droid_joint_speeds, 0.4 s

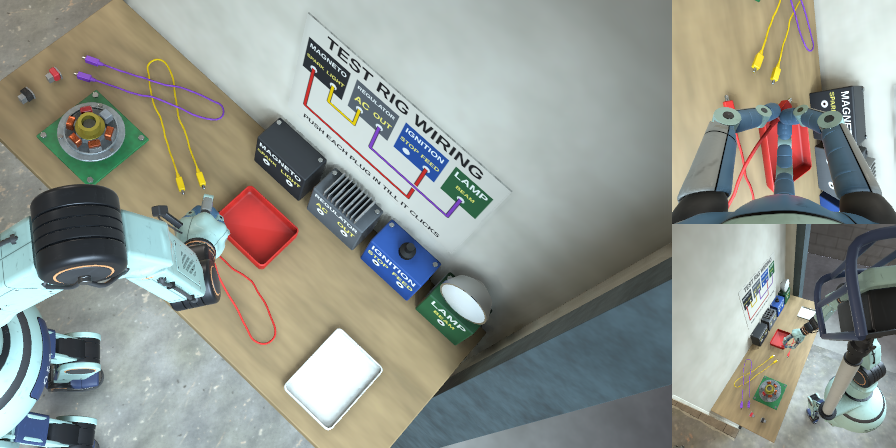R joints -11 26 131 92 47 -94, 359 262 95, 7 77 -63, 93 18 32, 3, tips 0 -13 143, 2 2 139, -10 7 143. Torso joints 287. Base. Camera 361 -276 1476, 16 34 -92, 99 -4 16

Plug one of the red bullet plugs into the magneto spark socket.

[-0.25, 0.01, 0.05, 0.89, -0.19, 0.04, 0.90, 0.000, 0.008, -0.009, -0.009, -0.005, -0.008, 0.012, -0.005, -0.017, 0.000, 0.000, 0.000, 0.000]
